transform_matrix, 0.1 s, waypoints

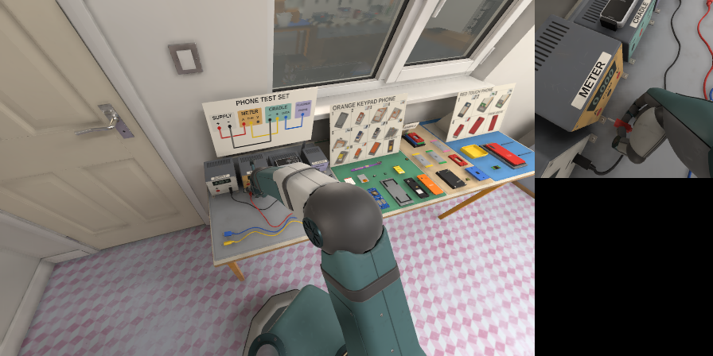R 234 596 27, -36 64 -68, 65 -35 -68, 2, tips 18 34 106, 19 56 108, 7 45 62. Base. Head 46 52. Camera -8 227 696, 43 44 -79, 72 -70 0
matrix: 0.673 0.646 -0.361 0.234 0.683 -0.353 0.640 0.596 0.285 -0.677 -0.678 0.027; gripper: 0.002; thumb: 0.018 0.034 0.106; index: 0.019 0.056 0.108; middle: 0.007 0.045 0.062
base: 0.000 0.000 0.000
head: 0.802 0.909

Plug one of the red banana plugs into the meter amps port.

matrix: 0.682 0.632 -0.367 0.237 0.690 -0.392 0.609 0.602 0.241 -0.668 -0.704 0.023; gripper: 0.001; thumb: 0.018 0.038 0.105; index: 0.019 0.052 0.105; middle: 0.007 0.044 0.063
base: 0.000 0.000 0.001
head: 0.796 0.908
